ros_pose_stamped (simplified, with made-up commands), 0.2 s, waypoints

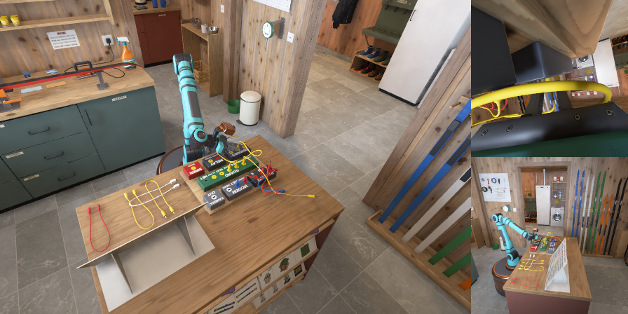R 404 221 76, 2 93 -37, -100 2 0, 24. Base. Camera 1442 -65 979, -71 20 -67, 23 97 4
pose: {position: {x: 0.4044, y: 0.2210, z: 0.0756}, orientation: {x: -0.578, y: 0.592, z: 0.394, w: 0.401}}
gripper: {position: 0.0235}
base: {forward: 0.0000, left: 0.0000, turn_left: 0.000}

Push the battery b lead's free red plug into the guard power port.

pose: {position: {x: 0.4036, y: 0.2124, z: 0.0797}, orientation: {x: -0.578, y: 0.592, z: 0.393, w: 0.401}}
base: {forward: 0.0001, left: 0.0001, turn_left: 0.000}
